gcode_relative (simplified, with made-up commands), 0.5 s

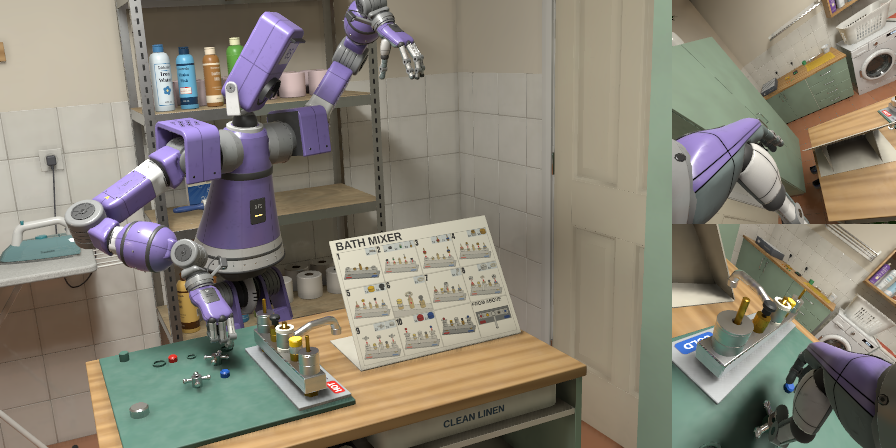R 384 -351 61, 0 -1 -100, 99 -11 0, 20, tips 16 22 106, 17 71 107, 6 43 74, -10 40 65. L 348 279 616, 0 0 -100, -100 0 0, 96, tips 15 12 123, 21 -106 124, 4 -106 125, -13 -107 122. Base. Camera 1735 -1105 704, -75 62 -24, 65 76 -7

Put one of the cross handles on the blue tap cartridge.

T1 G91 G1 X-18.7 Y-7.9 Z-13.8 A-0.1 B0.3 C4.8 S20.2
T1 M100 (thumb) 0.9 -0.1 1.1
T1 M100 (index) 0.3 0.6 1.0
T1 M100 (middle) 0.3 0.0 1.1
